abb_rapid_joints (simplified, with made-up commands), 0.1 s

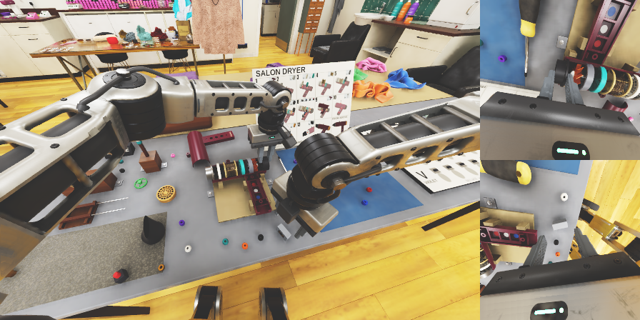R joints 98 37 -108 137 -96 76 153, 273 -109 85, 0 0 -100, -81 -58 0, 55. L joints 90 -6 -103 58 -83 79 -102, 491 -72 69, 0 0 -100, -25 97 0, 21. Torso joints 385. Base. Head 1 47. Camera 120 2 456, 68 2 -73, 2 -100 0
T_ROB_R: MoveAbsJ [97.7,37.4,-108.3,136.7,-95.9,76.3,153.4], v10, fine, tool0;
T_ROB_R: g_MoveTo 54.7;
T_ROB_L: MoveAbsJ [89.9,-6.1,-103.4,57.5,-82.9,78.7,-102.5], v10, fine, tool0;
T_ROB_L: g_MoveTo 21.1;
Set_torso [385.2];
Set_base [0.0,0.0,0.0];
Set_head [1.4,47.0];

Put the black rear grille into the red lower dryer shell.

T_ROB_R: MoveAbsJ [97.0,37.3,-108.9,136.5,-96.9,76.0,153.5], v30, fine, tool0;
T_ROB_L: g_MoveTo 36.1;
Set_base [0.0,0.1,0.0];
